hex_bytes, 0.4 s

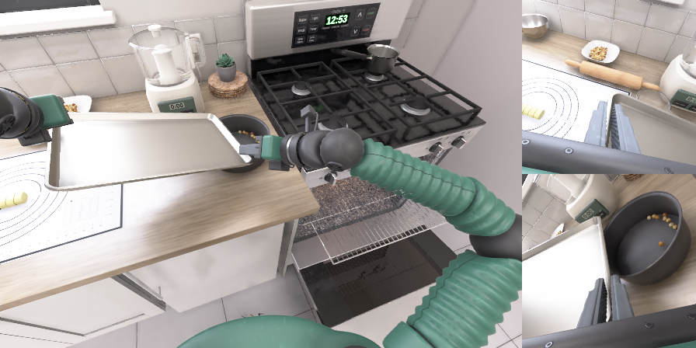R -36 414 429, -67 52 53, 74 54 40, 9. L -437 300 394, -45 59 67, 86 8 50, 9. Base. Camera 1453, 0 76 65, 100 0 0

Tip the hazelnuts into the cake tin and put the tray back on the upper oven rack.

8136ED7B8662883579FF35266B19DD64187D59CFFF800800800
